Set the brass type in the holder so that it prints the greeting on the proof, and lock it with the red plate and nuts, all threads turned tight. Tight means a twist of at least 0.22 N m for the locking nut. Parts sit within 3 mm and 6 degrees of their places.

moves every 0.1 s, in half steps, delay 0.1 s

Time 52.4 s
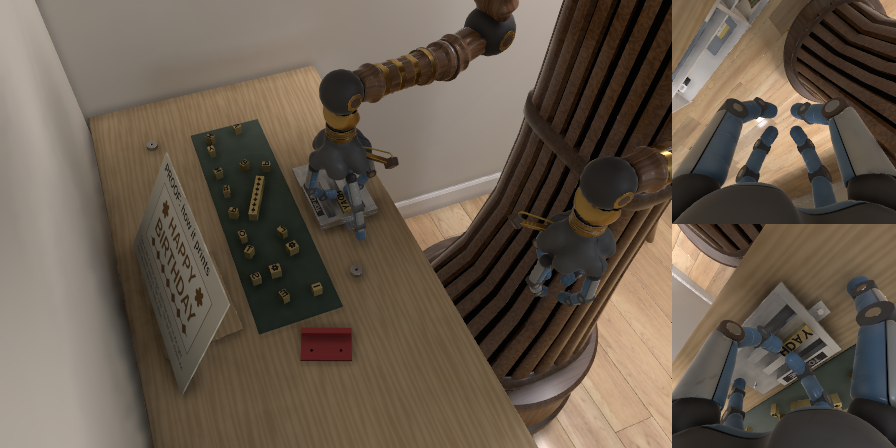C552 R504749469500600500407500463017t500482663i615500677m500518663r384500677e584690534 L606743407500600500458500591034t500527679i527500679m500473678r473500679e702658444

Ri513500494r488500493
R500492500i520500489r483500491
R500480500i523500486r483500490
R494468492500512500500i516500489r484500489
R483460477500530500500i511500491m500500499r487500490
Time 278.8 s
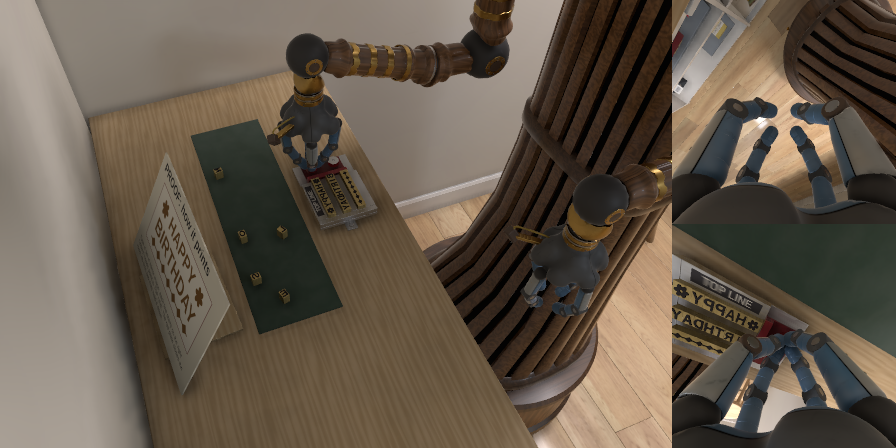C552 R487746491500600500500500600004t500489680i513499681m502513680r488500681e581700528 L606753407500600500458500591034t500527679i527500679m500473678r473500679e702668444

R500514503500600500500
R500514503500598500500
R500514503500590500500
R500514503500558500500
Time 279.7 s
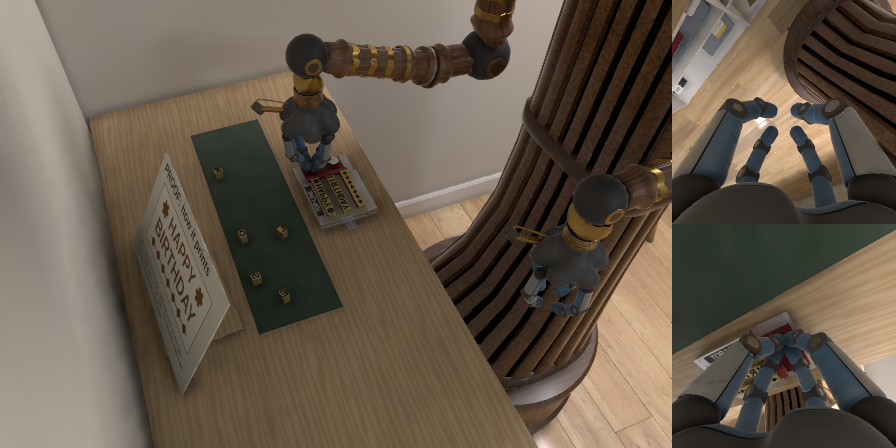C552 R487746491500600500578500562004t500490680i513499681m502513680r488501681e582700527 L606753407500600500458500591034t500527679i527500679m500473678r473500679e702668444

R500500503500462500500t500497497i497501495m498498495r502499495
R500498503500426500500t500492499i505501498m498505498r494500498
R500498503499410501500t500491500i506501499m500506499r494501499
R501498501499408501500t500494502i506500501m500507502r494501500
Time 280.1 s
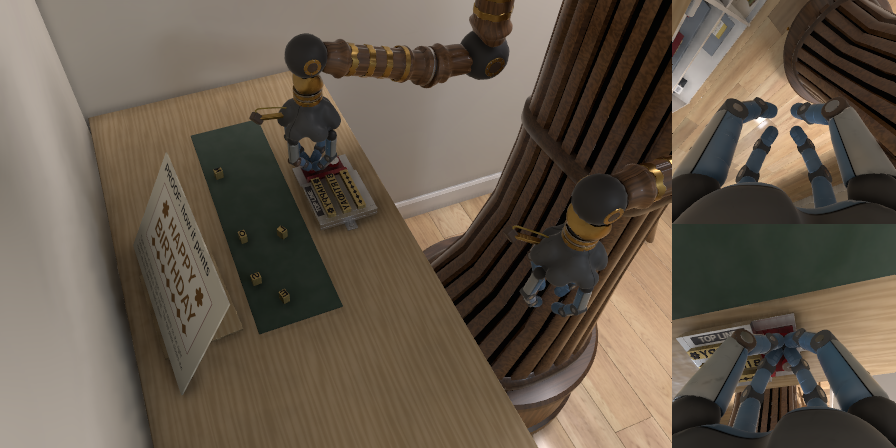C552 R487746491500600500550500587010t500485678i515500678m500514677r485500678e581700527 L605753407500600500458500591034t500527679i527500679m500473678r473500679e702668444

R501500501500408500500i503500501m500503502r497500501
R500500500500406500500r500500501
R500500500500406500500t500501500
R501500501500408500500r501500500
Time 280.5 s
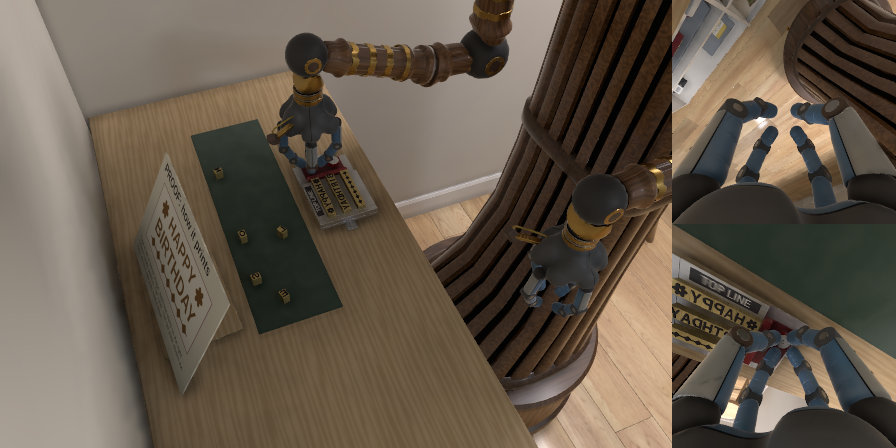C552 R487746491500600500481500598019t500481679i519500679m500519679r480500679e581700528 L606753407500600500458500591034t500527679i527500679m500473678r473500679e702668444

R503498500500408500500
R501498501500408500500
R500500500500414500500
R500500500500448500500
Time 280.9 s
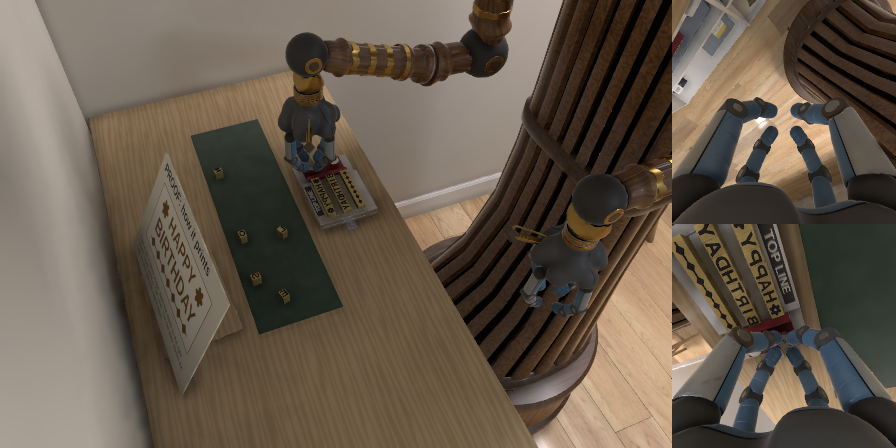C552 R487746491500600500422500563018t500481679i519500679m500519679r481500679e581700529 L606753407500600500458500591034t500527679i527500679m500473678r473500679e702668444

R500500500500482500500
hold
hold
R503502500t500503500i497500500m500496499r503500500
R503506500t500505500i495500500m500494499r505500500
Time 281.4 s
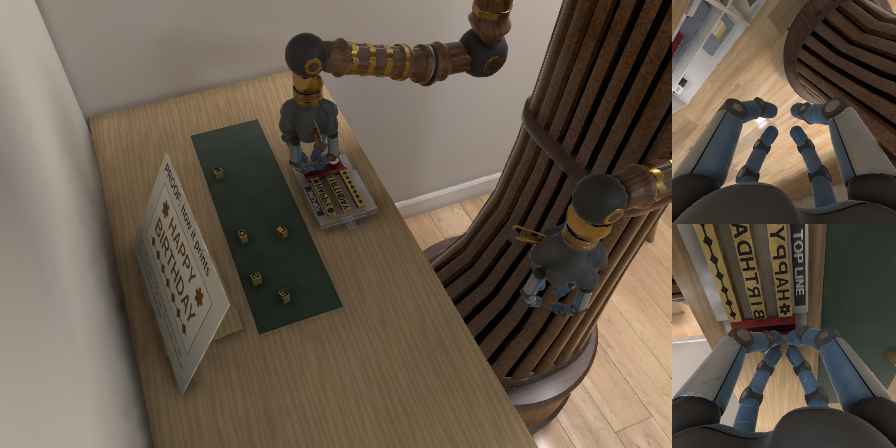C552 R487746491500600500413500550018t500482679i519500679m500519679r481500679e581700529 L606753407500600500458500591034t500527679i527500679m500473678r473500679e702668444

Rt500505500i495500500r505500500
R503502500t500506500i499500500m500498500r506500500
R501508501t500506499m500501499r500500499
R501514501t500506499m500501500
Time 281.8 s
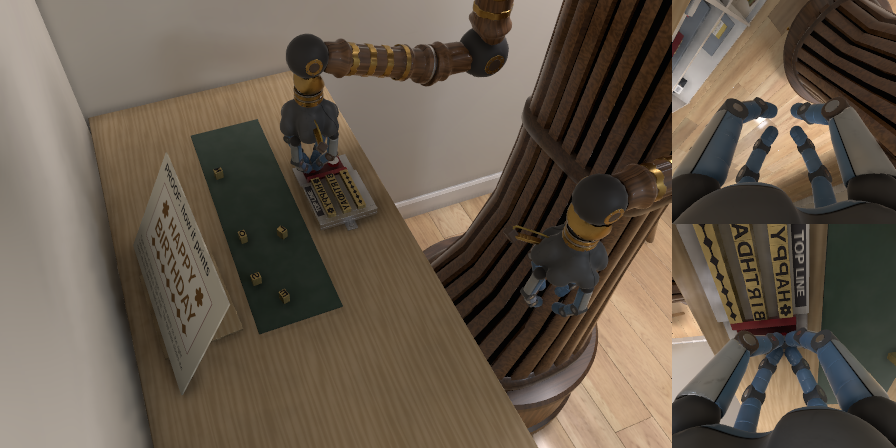C552 R487747491500600500413500550008t500487680i516500679m500515679r485500680e581700529 L606753407500600500458500591034t500527679i527500679m500473678r473500679e702668444

R500520500t500503499i498500499m500499499r503500498
R499524501500506500500t500510494i484499491m500483491r519499491
R499526501500530500500t500519486i470499480m500469480r533499479
R499526501501556499500t500527480i461499470m500460470r540499469
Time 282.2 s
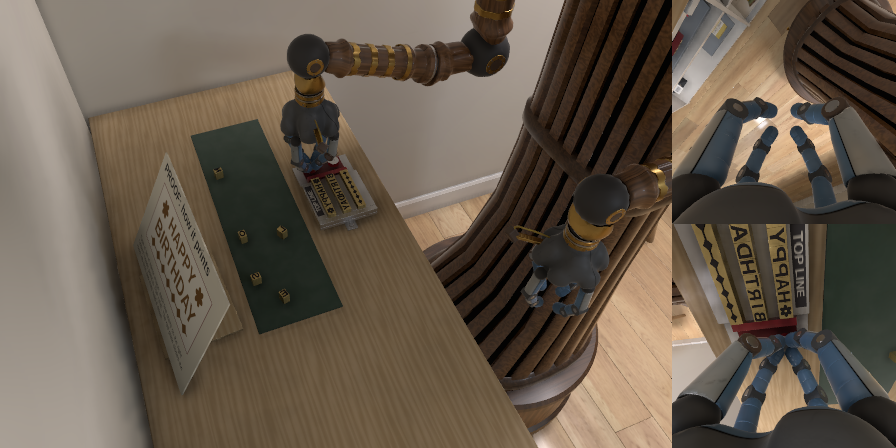C552 R488747491500600500416500554006t500490679i515500678m501516678r487501679e581700529 L606753407500600500458500591034t500527679i527500679m500473678r473500679e702668444

R499526501501570499500
R499526501500572500500
R499526501500572500500
R499526501500574500500
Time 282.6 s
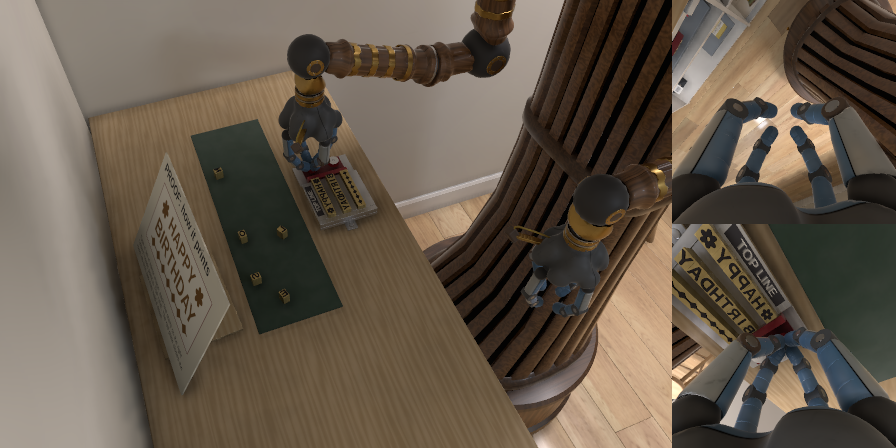C552 R488747491499600500452500588005t500490679i515499679m502515678r488501678e582700528 L606753407500600500458500591034t500527679i527500679m500473678r473500679e702668444

R497526503500574497500
R497526503500568497500
R497526503501544499500
hold
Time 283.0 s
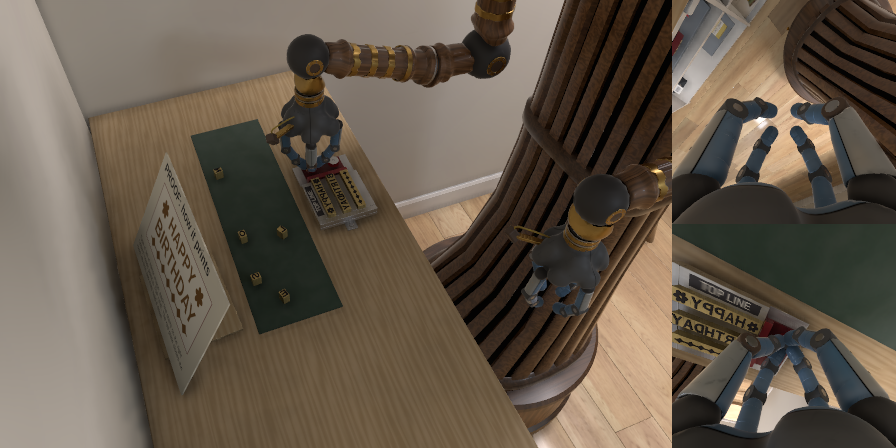C552 R488747491500600500499500600005t500490679i516497679m504515678r488503678e582700528 L606753407500600500458500591034t500527679i527500679m500473678r473500679e702668444

hold
hold
R499526504500536500500
R499526504500568500500
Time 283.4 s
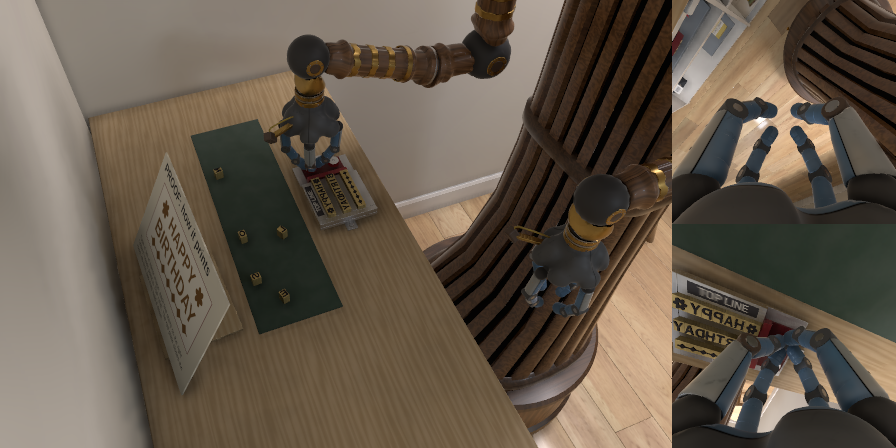C552 R488747491499600500505500600005t500490678i516497679m505515679r488504678e582700528 L606753407500600500458500591034t500527679i527500679m500473678r473500679e702668444

R499526504500578497500
R497526506500574497500
R497526506501548499500
R497526506501520499500
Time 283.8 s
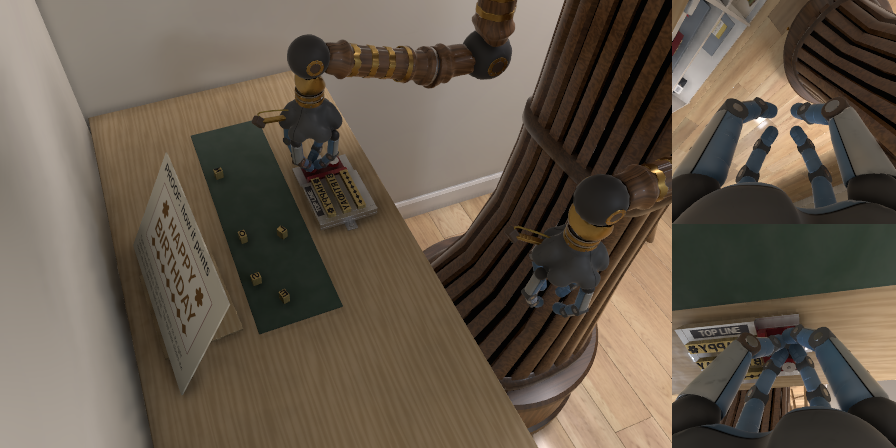C552 R488747490499600500555501583005t500490678i516493679m510515678r489508678e582700527 L606753407500600500458500591034t500527679i527500679m500473678r473500679e702668444

hold
hold
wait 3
Re509498490
hold
